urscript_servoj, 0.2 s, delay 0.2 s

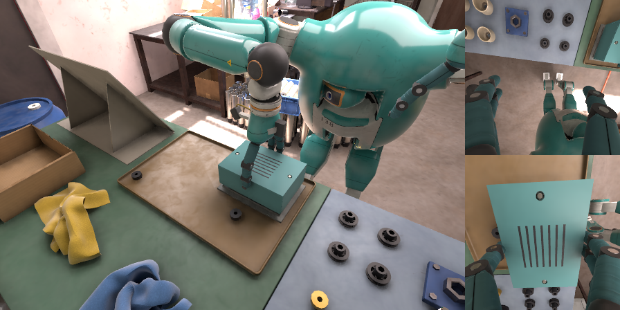R joints 122 62 -76 110 101 -90 -100, 476 -112 81, 1 -1 -100, -100 8 -1, 111, tips 0 -64 146, 12 64 147, -12 64 147. L joints 137 78 -66 117 -57 105 -14, 394 180 241, 0 0 -100, 0 -100 0, 126, tips 0 75 145, 12 -74 147, -12 -74 147. Torso joints 347. Base. Camera 873 73 477, -64 -43 -64, -52 85 -5
servoj([2.1268, 1.0801, -1.3349, 1.9246, 1.7585, -1.5705, -1.7407]) # right
rq_move(30) # right
set_thumb([0.000, -0.064, 0.146]) # right
set_index([0.012, 0.064, 0.147]) # right
set_middle([-0.012, 0.064, 0.147]) # right
servoj([2.3885, 1.3659, -1.1588, 2.0371, -0.9914, 1.8347, -0.2530]) # left
rq_move(0) # left
set_thumb([0.000, 0.075, 0.145]) # left
set_index([0.012, -0.074, 0.147]) # left
set_middle([-0.012, -0.074, 0.147]) # left
set_torso([0.347])
set_base([0.000, 0.000, 0.0000])

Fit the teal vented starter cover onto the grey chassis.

servoj([2.1083, 1.0763, -1.3536, 1.9310, 1.7361, -1.5443, -1.7382]) # right
rq_move(60) # right
set_thumb([0.000, -0.022, 0.145]) # right
set_index([0.012, 0.027, 0.148]) # right
set_middle([-0.012, 0.029, 0.148]) # right
servoj([2.3863, 1.3662, -1.1594, 2.0386, -0.9926, 1.8325, -0.2531]) # left
set_base([0.000, 0.000, 0.0001])
